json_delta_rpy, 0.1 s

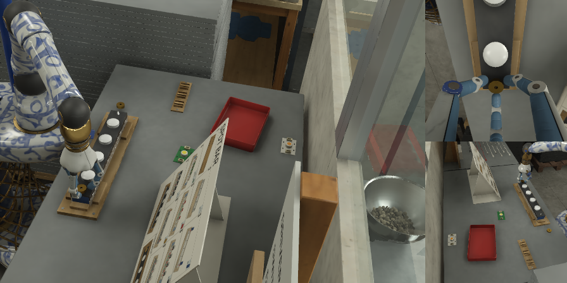R 322 -395 69, 0 -1 -100, 82 -57 0, 33, tips 0 -25 147, 21 12 147, -21 12 146. Base. Camera 653 -1353 1110, 0 76 -65, 99 8 10

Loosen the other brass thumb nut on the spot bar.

{"arm": {"position": {"x": 0.6, "y": 0.1, "z": -0.1}, "rotation": {"roll": 0.5, "pitch": -0.4, "yaw": -11.8}}}
